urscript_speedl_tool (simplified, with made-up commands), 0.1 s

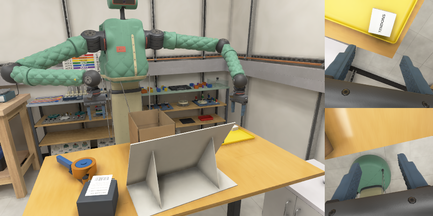R -363 368 1051, 0 100 0, -95 0 -31, 60. L 483 452 1301, 0 100 0, -45 0 89, 73. Base. Camera 570, -1 30 95, 100 3 0

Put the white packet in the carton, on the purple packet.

right: speedl(in_tool([0.000, 0.000, 0.000, 0.00, 0.00, 0.00]), a=5)
right: rq_move(117)
left: speedl(in_tool([0.098, -0.006, 0.176, 0.00, 0.00, 0.00]), a=5)
left: rq_move(86)
set_base([0.000, 0.000, 0.00])
